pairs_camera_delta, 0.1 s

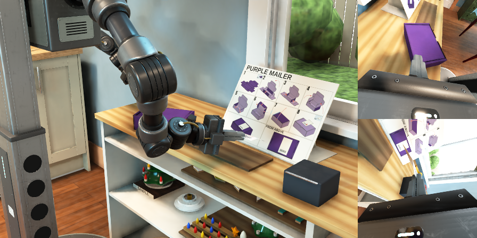R 187 52 1289, 93 5 36, 16 -95 -28, 0. L -141 -124 1825, 60 72 -35, -69 25 -67, 0. Base. Camera 634, -1 -94 -34

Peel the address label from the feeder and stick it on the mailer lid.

R: position x=-33 y=-17 z=+49 rotation rx=+0.3 ry=-2.3 rz=-0.8 grip=-1 | L: position x=+0 y=-2 z=-1 rotation rx=+0.0 ry=+0.4 rz=+0.1 grip=+1 | base forward=+0 left=+0 turn_left=+0.0
